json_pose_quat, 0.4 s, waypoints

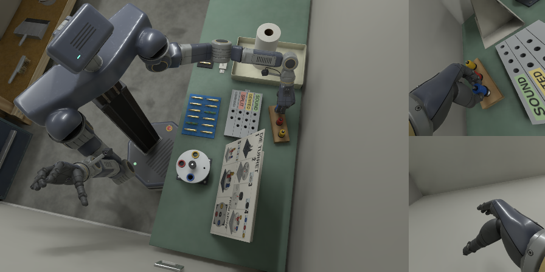R 351 -302 616, 82 -26 50, -52 -1 85, 96, tips 15 -12 123, 21 106 124, 4 106 125, -13 107 122, -28 104 102. L 540 499 78, 1 0 -100, -65 76 0, 18, tips 15 -31 124, 24 -63 125, 6 -64 125, -10 -41 58, -21 -40 53. Base. Camera 700 -117 1271, -26 21 -94, 75 66 -6
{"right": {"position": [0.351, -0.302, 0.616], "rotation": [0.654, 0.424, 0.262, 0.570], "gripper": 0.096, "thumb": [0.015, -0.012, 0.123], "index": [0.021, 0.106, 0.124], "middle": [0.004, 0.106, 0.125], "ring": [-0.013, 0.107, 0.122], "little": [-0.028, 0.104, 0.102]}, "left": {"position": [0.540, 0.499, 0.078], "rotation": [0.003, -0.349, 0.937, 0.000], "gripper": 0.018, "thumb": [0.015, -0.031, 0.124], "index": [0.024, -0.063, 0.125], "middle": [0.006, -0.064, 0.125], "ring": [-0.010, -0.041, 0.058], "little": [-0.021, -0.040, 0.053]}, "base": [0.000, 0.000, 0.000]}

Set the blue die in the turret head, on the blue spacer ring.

{"right": {"position": [0.350, -0.302, 0.616], "rotation": [0.653, 0.424, 0.261, 0.570]}, "left": {"position": [0.519, 0.446, 0.136], "rotation": [0.066, -0.376, 0.924, -0.010], "gripper": 0.004, "thumb": [0.016, -0.045, 0.119], "index": [0.023, -0.056, 0.123], "middle": [0.006, -0.057, 0.122], "ring": [-0.010, -0.042, 0.056], "little": [-0.021, -0.041, 0.052]}}
